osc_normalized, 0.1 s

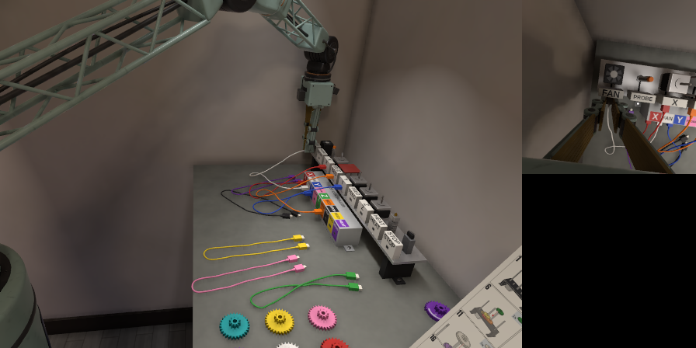R 1069 -97 109, 2 -1 -100, -71 -70 0, 15. Base. Camera -18 -588 573, 75 48 -45, 56 -82 8

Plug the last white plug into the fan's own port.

[0.000, 0.000, 0.000, 0.000, 0.000, 0.000, 0.66, 0.000, 0.000, 0.000]
